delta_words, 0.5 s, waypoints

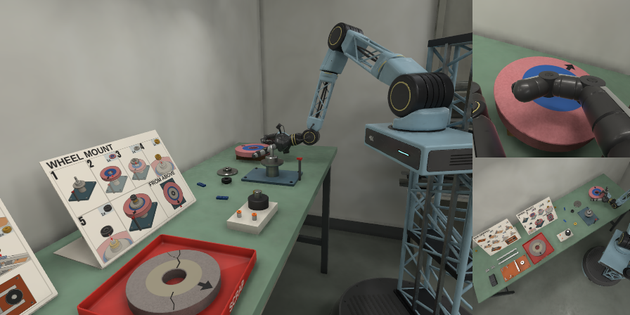R 100 373 1518, -91 21 36, 33 -18 93, 152, tips 0 -115 162, 30 -25 119, 0 126 156, -30 118 163. Camera 439, -2 27 96, 100 6 0

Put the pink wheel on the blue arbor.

R right 10 down 35 away 5t500500500i500500500m500500500r500499500
